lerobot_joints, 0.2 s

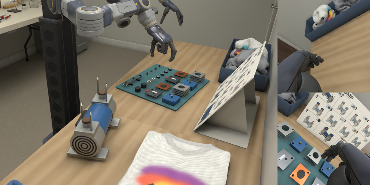R joints 32 88 -88 106 52 -85 79, 500 -81 967, -1 0 -100, 100 -6 -1, 74, tips 15 2 124, 24 91 125, 6 91 125, -10 40 66, -22 39 60. L joints 93 47 -51 116 50 -98 5, 374 448 975, 0 0 -100, -97 -26 0, 96, tips 15 12 123, 21 -106 124, 4 -106 125, -13 -107 122, -28 -104 102. Torso joints 555. Base. Camera 847 -1200 1425, -32 81 -49, 92 40 5
{"right_j1.pos": 31.7, "right_j2.pos": 87.9, "right_j3.pos": -88.5, "right_j4.pos": 106.5, "right_j5.pos": 52.4, "right_j6.pos": -84.5, "right_j7.pos": 79.1, "right_grip.pos": 77, "right_thumb_x.pos": 15.1, "right_thumb_y.pos": 2.3, "right_thumb_z.pos": 124.4, "right_index_x.pos": 23.6, "right_index_y.pos": 91.2, "right_index_z.pos": 125.4, "right_middle_x.pos": 6.0, "right_middle_y.pos": 91.1, "right_middle_z.pos": 125.3, "right_ring_x.pos": -10.1, "right_ring_y.pos": 39.7, "right_ring_z.pos": 65.8, "right_little_x.pos": -21.6, "right_little_y.pos": 39.1, "right_little_z.pos": 59.9, "left_j1.pos": 92.9, "left_j2.pos": 46.9, "left_j3.pos": -51.4, "left_j4.pos": 115.9, "left_j5.pos": 49.8, "left_j6.pos": -98.0, "left_j7.pos": 4.9, "left_grip.pos": 100, "left_thumb_x.pos": 15.1, "left_thumb_y.pos": 12.0, "left_thumb_z.pos": 123.1, "left_index_x.pos": 21.1, "left_index_y.pos": -105.7, "left_index_z.pos": 124.2, "left_middle_x.pos": 4.0, "left_middle_y.pos": -106.2, "left_middle_z.pos": 125.3, "left_ring_x.pos": -12.5, "left_ring_y.pos": -106.9, "left_ring_z.pos": 121.5, "left_little_x.pos": -28.1, "left_little_y.pos": -104.4, "left_little_z.pos": 102.2, "t1.pos": 555.3, "forward.pos": 0.0, "left.pos": 0.0, "turn_left.pos": 0.0}

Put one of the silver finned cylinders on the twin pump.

{"right_j1.pos": 29.8, "right_j2.pos": 85.3, "right_j3.pos": -92.4, "right_j4.pos": 97.6, "right_j5.pos": 48.5, "right_j6.pos": -79.2, "right_j7.pos": 78.4, "right_grip.pos": 77, "right_thumb_x.pos": 15.2, "right_thumb_y.pos": 2.2, "right_thumb_z.pos": 124.4, "right_index_x.pos": 23.3, "right_index_y.pos": 91.3, "right_index_z.pos": 125.5, "right_middle_x.pos": 6.0, "right_middle_y.pos": 91.0, "right_middle_z.pos": 125.3, "right_ring_x.pos": -10.2, "right_ring_y.pos": 39.8, "right_ring_z.pos": 65.6, "right_little_x.pos": -21.2, "right_little_y.pos": 39.4, "right_little_z.pos": 59.9, "left_j1.pos": 93.0, "left_j2.pos": 46.9, "left_j3.pos": -51.4, "left_j4.pos": 115.9, "left_j5.pos": 49.8, "left_j6.pos": -98.0, "left_j7.pos": 4.9, "left_grip.pos": 100, "left_thumb_x.pos": 15.1, "left_thumb_y.pos": 12.0, "left_thumb_z.pos": 123.1, "left_index_x.pos": 21.1, "left_index_y.pos": -105.7, "left_index_z.pos": 124.2, "left_middle_x.pos": 4.0, "left_middle_y.pos": -106.2, "left_middle_z.pos": 125.3, "left_ring_x.pos": -12.5, "left_ring_y.pos": -106.9, "left_ring_z.pos": 121.5, "left_little_x.pos": -28.1, "left_little_y.pos": -104.4, "left_little_z.pos": 102.2, "t1.pos": 555.1, "forward.pos": -0.1, "left.pos": 0.0, "turn_left.pos": 0.0}
